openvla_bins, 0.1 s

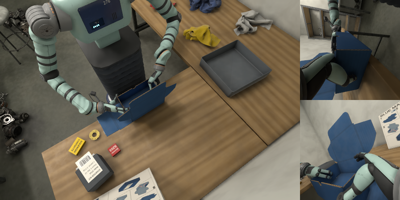R -134 5 907, 77 -47 43, 63 55 -55, 81, tips 13 -29 92, 18 108 92, 3 108 93. L 39 -54 964, 32 85 43, 82 -47 31, 4, tips 12 -31 103, 18 -47 104, 2 -48 104. Base. Camera 1710, -6 -45 -89

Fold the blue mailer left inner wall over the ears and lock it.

128 128 128 128 128 128 253 128 128 128 128 128 128 128 128 128 129 130 131 131 131 126 0 128 130 130 128 127 129 128 127 129 128 128 128
